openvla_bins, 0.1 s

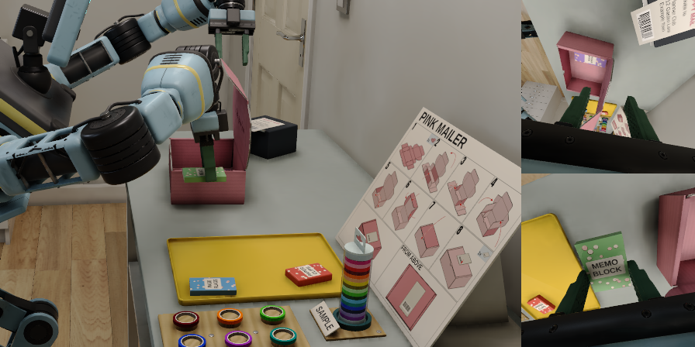R -99 -7 1471, 9 94 33, -16 -31 94, 55. L -68 -276 1836, 3 97 -22, 99 0 16, 51. Base. Camera 599, 5 -94 -33

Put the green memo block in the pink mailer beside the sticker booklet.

126 122 145 128 129 128 122 128 128 128 128 128 128 117 128 128 128
